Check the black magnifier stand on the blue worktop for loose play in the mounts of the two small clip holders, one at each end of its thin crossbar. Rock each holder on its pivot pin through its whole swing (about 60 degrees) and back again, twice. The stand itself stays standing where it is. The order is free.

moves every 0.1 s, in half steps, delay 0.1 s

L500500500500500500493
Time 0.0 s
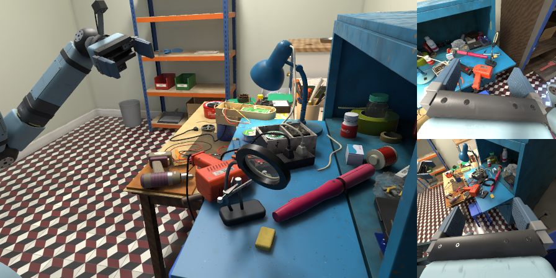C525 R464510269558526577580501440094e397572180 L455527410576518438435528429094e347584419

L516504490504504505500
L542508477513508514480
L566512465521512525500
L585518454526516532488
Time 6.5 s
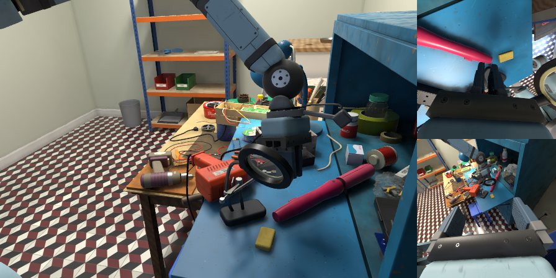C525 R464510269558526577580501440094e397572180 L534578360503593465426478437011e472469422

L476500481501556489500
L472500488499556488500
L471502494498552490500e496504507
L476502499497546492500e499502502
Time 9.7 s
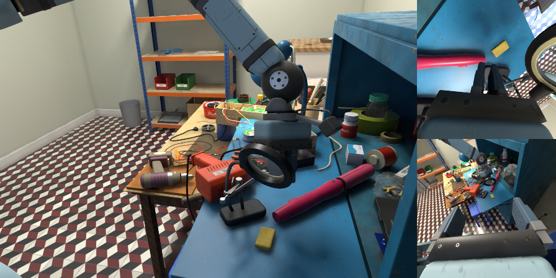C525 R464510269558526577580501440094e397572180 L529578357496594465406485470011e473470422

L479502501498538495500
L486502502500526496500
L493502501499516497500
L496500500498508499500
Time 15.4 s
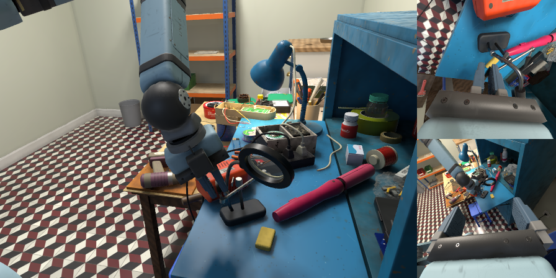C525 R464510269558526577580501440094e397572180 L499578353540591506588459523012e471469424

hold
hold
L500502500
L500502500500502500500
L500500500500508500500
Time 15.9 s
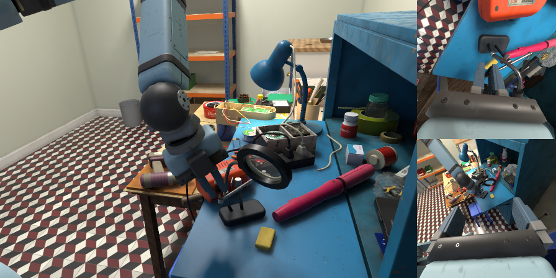C525 R464510269558526577580501440094e397572180 L499578353540591509587459527012e471470423

L503500499499518502500
L505498498500534500500
L507496499500548500500
L507496499498560499500
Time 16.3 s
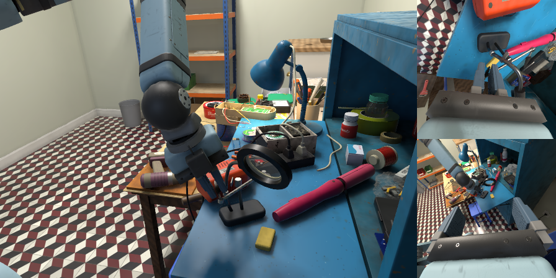C525 R464510269558526577580501440094e397572180 L499578353540591505589459518011e470469425

L510496498499570497500
L512496495498578495500
L515498490499582493500
L512498490499578493500
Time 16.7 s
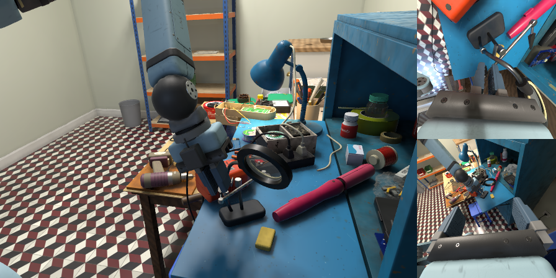C525 R464510269558526577580501440094e397572180 L501578353539590481585457468011e466464428

L512498490500572491500
L509498491500562487500
L508498493500548487500
L504500497500532491500
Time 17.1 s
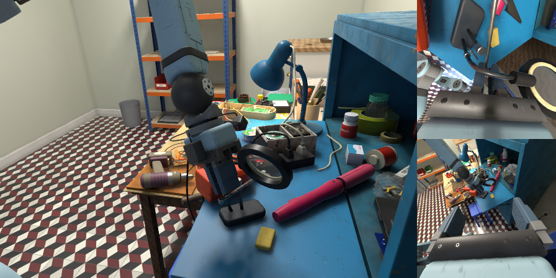C525 R464510269558526577580501440094e397572180 L504577350530588462552452429011e467455421

L504500497500520496500
L501500498498502499500
L500502500499486502500
L500504504498470504500
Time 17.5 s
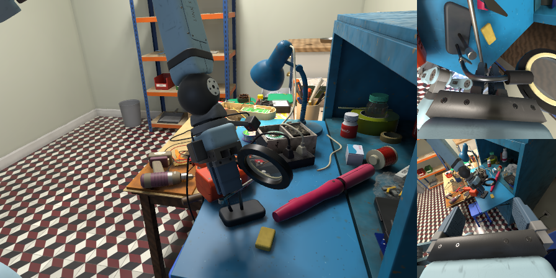C525 R464510269558526577580501440094e397572180 L505577350527586457538450422011e467454420

L500504504497456505500
L499504506498440508500e490554553
L495504509499430511500
L490504511499424511500
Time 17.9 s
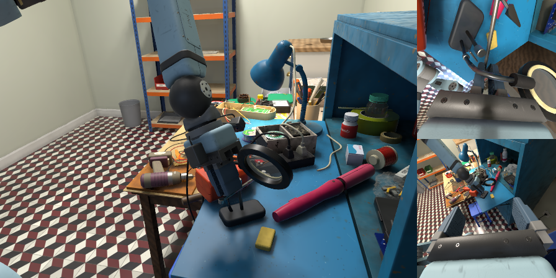C525 R464510269558526577580501440094e397572180 L505578350534587464558450436011e466462428

L485502510500420509500e512520495
L485500508501420507500e520504474
L485500503499424506500e521510473
L483500502499434506500e518512478
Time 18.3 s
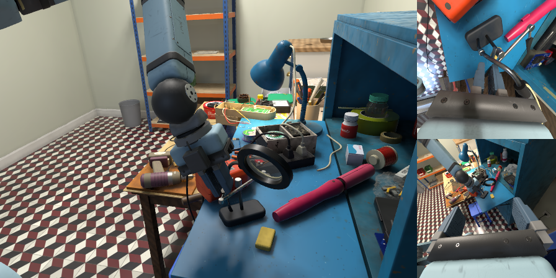C525 R464510269558526577580501440094e397572180 L502578353543590490589456487011e468468429

L486502502500446504500e517510480
L491502500499462502500
L496500500500478500500
L498498499500496500500
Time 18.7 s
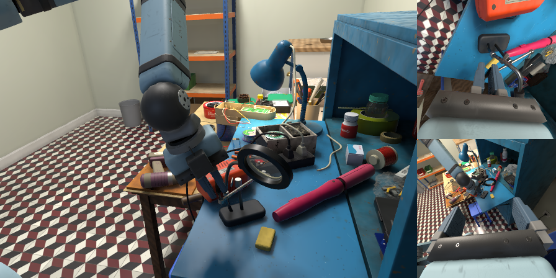C525 R464510269558526577580501440094e397572180 L499579353540591507588459525011e471471425

L501500498500514500500
L503498499500532500500
L507496499500548500500
L509496500500562500500
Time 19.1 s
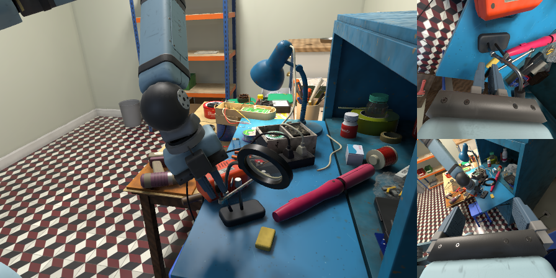C525 R464510269558526577580501440094e397572180 L499578353541591504590459517011e470470426

L510496498499572497500
L512496495498578495500
L515498492498582495500e487470500
L514498491499580493500e495466484
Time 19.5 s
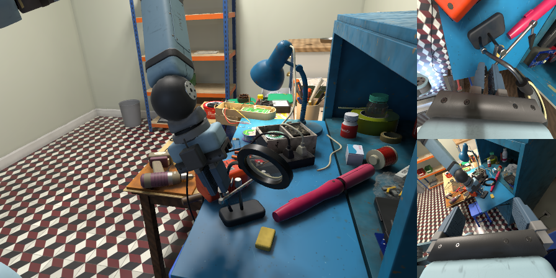C525 R464510269558526577580501440094e397572180 L501578353540591485588458476011e466465429

L512498490500574491500e505456464
L509498491499560488500e509464462
L506500492500548487500e507480474
L503500495501534489500
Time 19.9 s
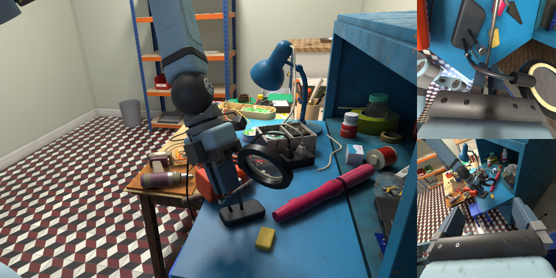C525 R464510269558526577580501440094e397572180 L504577351530588462554452431011e466457423

L504500497501520494500
L501500498499510497500
hold
L500500500500500500500
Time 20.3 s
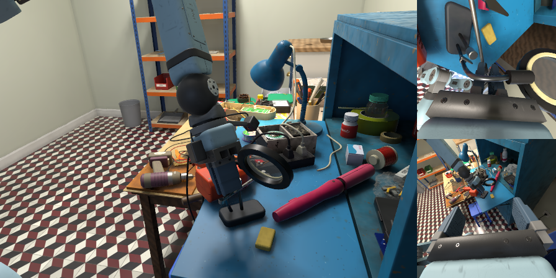C525 R464510269558526577580501440094e397572180 L505577350527586457537450422011e467455421

hold
L498498499500498500505
L488486501500492500500
L477470506499488502507
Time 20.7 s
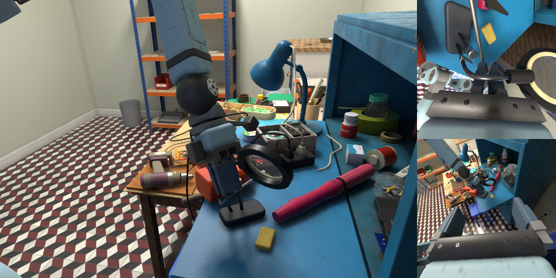C525 R464510269558526577580501440094e397572180 L504577350527586458538450422015e467455421

L474454516
L474442525500498500530
L466434530500502500500
L456432531500504500538
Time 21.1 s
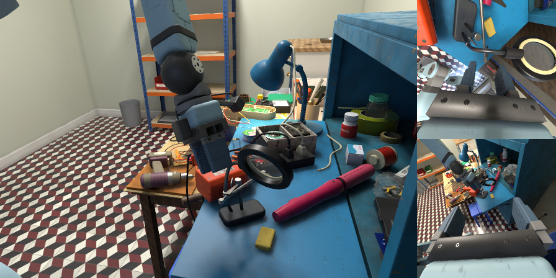C525 R464510269558526577580501440094e397572180 L498566354529586458542450425048e460447425

L448436531501504498500
L440440529503504499524
L431446525502506501500
L429454519
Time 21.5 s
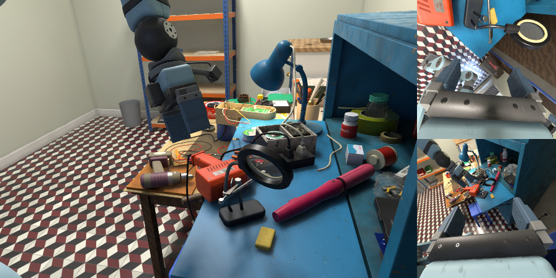C525 R464510269558526577580501440094e397572180 L486552361528586458539450423093e444430425

L439468513500504500500
L454480510
L477492506
L493498501
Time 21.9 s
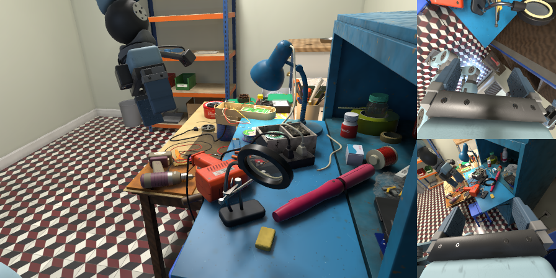C525 R464510269558526577580501440094e397572180 L474545363528586457537449422093e431421427

hold
hold
hold
hold
